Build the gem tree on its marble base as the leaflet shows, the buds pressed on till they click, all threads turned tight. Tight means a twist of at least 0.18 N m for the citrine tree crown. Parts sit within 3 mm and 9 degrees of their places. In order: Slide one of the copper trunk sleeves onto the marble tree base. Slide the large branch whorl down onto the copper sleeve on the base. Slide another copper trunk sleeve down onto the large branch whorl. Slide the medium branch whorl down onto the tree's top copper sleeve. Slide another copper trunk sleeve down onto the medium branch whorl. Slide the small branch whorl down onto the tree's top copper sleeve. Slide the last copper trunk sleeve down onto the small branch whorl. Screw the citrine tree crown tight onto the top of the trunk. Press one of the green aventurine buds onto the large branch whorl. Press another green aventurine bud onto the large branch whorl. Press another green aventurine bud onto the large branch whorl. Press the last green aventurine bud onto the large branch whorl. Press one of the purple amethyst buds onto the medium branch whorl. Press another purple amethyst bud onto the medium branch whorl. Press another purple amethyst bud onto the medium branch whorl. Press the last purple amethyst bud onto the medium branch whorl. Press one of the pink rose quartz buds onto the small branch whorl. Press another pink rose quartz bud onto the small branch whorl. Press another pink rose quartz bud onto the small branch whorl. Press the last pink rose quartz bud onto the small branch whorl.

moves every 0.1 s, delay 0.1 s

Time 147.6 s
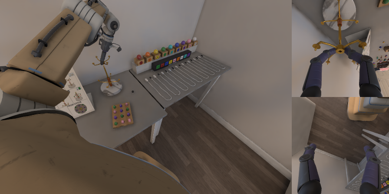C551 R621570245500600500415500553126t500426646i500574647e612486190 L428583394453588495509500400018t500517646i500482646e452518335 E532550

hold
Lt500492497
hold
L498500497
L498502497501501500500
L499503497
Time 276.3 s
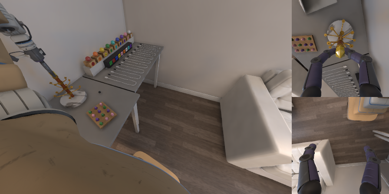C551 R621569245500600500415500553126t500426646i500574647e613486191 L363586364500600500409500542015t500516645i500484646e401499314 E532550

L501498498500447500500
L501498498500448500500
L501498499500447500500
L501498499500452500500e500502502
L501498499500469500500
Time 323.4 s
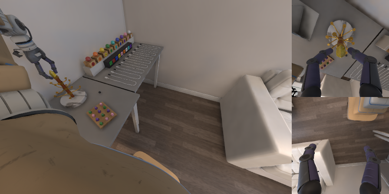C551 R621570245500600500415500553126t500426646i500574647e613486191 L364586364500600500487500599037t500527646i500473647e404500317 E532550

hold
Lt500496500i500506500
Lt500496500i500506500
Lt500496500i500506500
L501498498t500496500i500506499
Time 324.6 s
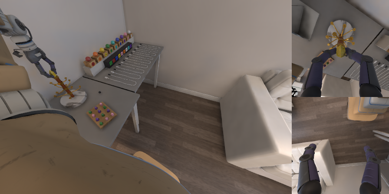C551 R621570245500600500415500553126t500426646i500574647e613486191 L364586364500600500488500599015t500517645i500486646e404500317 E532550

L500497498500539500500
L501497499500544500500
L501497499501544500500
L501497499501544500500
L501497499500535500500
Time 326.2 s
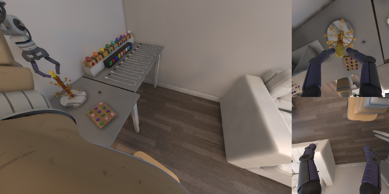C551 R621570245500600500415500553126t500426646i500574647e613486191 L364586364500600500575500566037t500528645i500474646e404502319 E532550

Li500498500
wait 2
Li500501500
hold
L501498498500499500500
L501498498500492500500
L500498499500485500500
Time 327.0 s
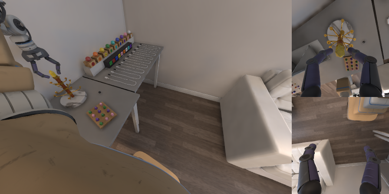C551 R621569245500600500415500553126t500426646i500574647e613486191 L364586364500600500569500572039t500528646i500472646e404502319 E532550

L500498499500488500500
hold
hold
Lt500495500i500505500
hold
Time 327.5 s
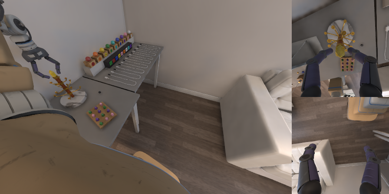C551 R621569245500600500415500553126t500426646i500574647e613486191 L364586364500600500564500577034t500525646i500474646e404502319 E532550

Lt500495500
Lt500495500i500505500
Lt500495500
Lt500495500i500505500
Lt500495500i500505500
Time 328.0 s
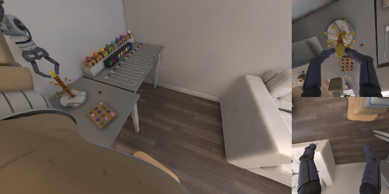C551 R621569245500600500415500553126t500426646i500574647e613486191 L364586364500600500564500577020t500518646i500481646e404502319 E532550

Lt500497500i500505500
Li500501500
Lt500487495i500518493
L500499498t500476488i500533482
Lt500469481i500542472
L500498498500497500500t500470482i500541473
L500498498500481500500t500470482i500542473
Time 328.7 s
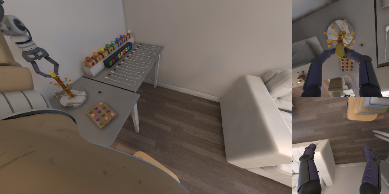C551 R621569245500600500415500553126t500426646i500574647e613486191 L364586364500600500560500580015t500515645i500483646e404502318 E532550

L500498498501464500500t500470483
L500498497501456500500
L500497497500454500500
L500498497499454500500
L500498497500453500500
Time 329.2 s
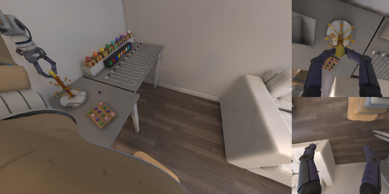C551 R621569245500600500415500553126t500426646i500574647e613486190 L364586364500600500483500599015t500515645i500484646e403499316 E532550

L500498497500453500500
L500498496500457500500
L500498496500473500500
L501498496499489500500
hold
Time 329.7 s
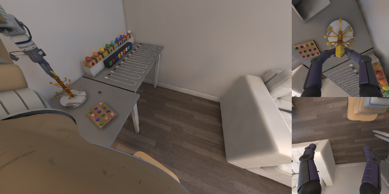C551 R621569245500600500415500553126t500426646i500574647e613486190 L364586364500600500438500578015t500515645i500484646e402499315 E532550

hold
L501498496500500500500t500476488i500533482
Lt500492497i500512496
Lt500501500i500499500
Lt500503500i500497500
Lt500503499i500495500
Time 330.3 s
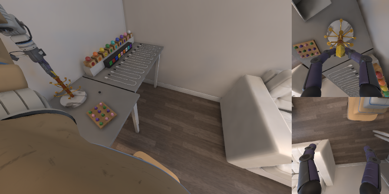C551 R621570245500600500415500553126t500426646i500574647e613487191 L364586364500600500438500578020t500519646i500483646e402499315 E532550

Lt500509499i500489500
Lt500510500i500491501
Lt500507500
Lt500502500
Lt500499500
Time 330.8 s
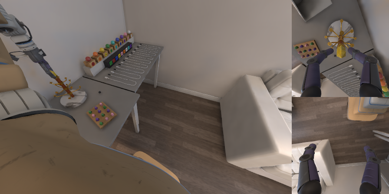C551 R621570245500600500415500553126t500426646i500574647e613486191 L364586364500600500438500578039t500528646i500473647e402499315 E532550

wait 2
L500494498t500496500i500504500
L500489498t500496500
L500484498t500493499i500512497
L498482497499499501500t500498500i500502500
L493488494499498502500t500492498i500512496
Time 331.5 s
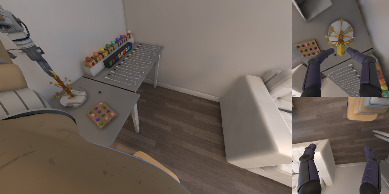C551 R621569245500600500415500553126t500426646i500574647e613486191 L363581363499600499437500578025t500522645i500481645e403497314 E532550

L488498491499498502500t500501501i500496501
L481515487499501501500
L476530483500503500500
L475539482501505499500
L477541484501506499500t500501500
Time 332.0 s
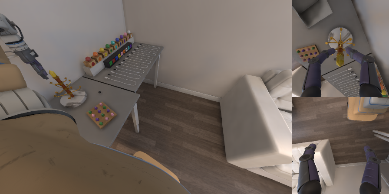C551 R621569245500600500415500553126t500426646i500574647e613486191 L354589358498600498439500579028t500523646i500478646e397503314 E532550

L482540487501506499500
L489534491502504499500
L495526495501502500500
L499515498501501501500
L501506499
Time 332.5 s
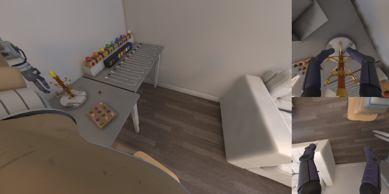C551 R621569245500600500415500553126t500426646i500574647e613487191 L347609353500600500445500583030t500523646i500477646e391515314 E532550

hold
hold
hold
L500505498
L500513498
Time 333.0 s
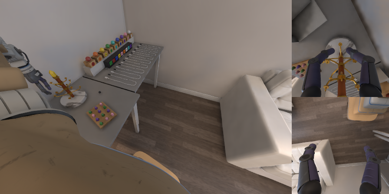C551 R621570245500600500415500553126t500426646i500574647e613486191 L347611353500600500445500583030t500523646i500477646e390516315 E532550

L500519498
L501521499500500500500
L501517499
L500511498
hold
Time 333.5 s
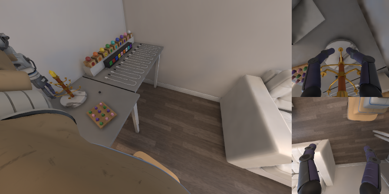C551 R621569245500600500415500553126t500426646i500574647e613486191 L347620353500600500445500583030t500524646i500477646e389523316 E532550

hold
hold
Lt500495500i500504500
hold
Lt500495500i500504500
Lt500495500i500504500
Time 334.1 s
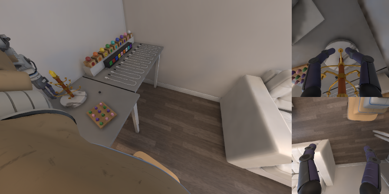C551 R621569245500600500415500553126t500426646i500574647e613486191 L347621353500600500445500584021t500519646i500480646e389523316 E532550

Lt500495500i500504500
Lt500495500i500504500
Lt500495500i500504500
Lt500500499i500504500
L501499498t500501499i500504500
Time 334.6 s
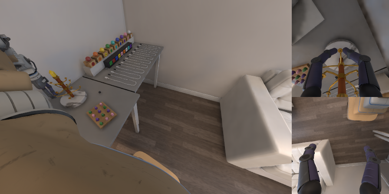C551 R621569245500600500415500553126t500426646i500574647e613486191 L347621353500600500445500584012t500514647i500485647e389523316 E532550

Lt500496499i500503499
Lt500490497i500507497
Lt500486495i500513494
Li500515493
hold
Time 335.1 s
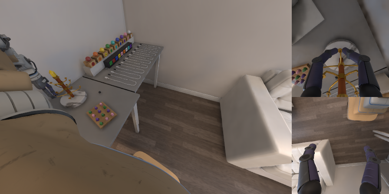C551 R621569245500600500415500553126t500426646i500574647e613486191 L347621353500600500445500583008t500512646i500487646e389523316 E532550

hold
L501498498500499500500
L502498497500497500500
L503498495500495500500
L503498495500494500500
L503498495500494500500
